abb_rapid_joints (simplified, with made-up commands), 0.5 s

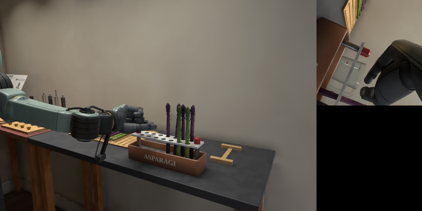R joints 111 -1 83 -94 76 5, 142 -509 139, 32 -93 -21, 95 30 10, 0, tips 20 41 148, 22 69 150, 8 52 88, -13 48 79. Torso joints 771. Base. Camera -639 -500 354, 98 -5 -18, -5 -100 0
MoveAbsJ [110.6,-1.2,83.1,-94.3,75.8,4.9], v10, fine, tool0;
g_MoveTo 0.3;
Set_thumb [19.7,41.5,148.0];
Set_index [21.8,69.5,149.7];
Set_middle [7.8,52.4,88.3];
Set_ring [-13.5,48.5,78.9];
Set_torso [771.1];
Set_base [0.0,0.0,0.0];

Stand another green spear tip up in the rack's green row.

MoveAbsJ [99.6,0.5,95.2,-114.8,80.7,32.5], v200, fine, tool0;
g_MoveTo 2.9;
Set_thumb [19.7,40.5,149.0];
Set_index [21.1,71.7,150.4];
Set_middle [8.1,52.4,90.1];
Set_ring [-12.7,48.4,79.7];
Set_base [0.0,0.1,0.0];
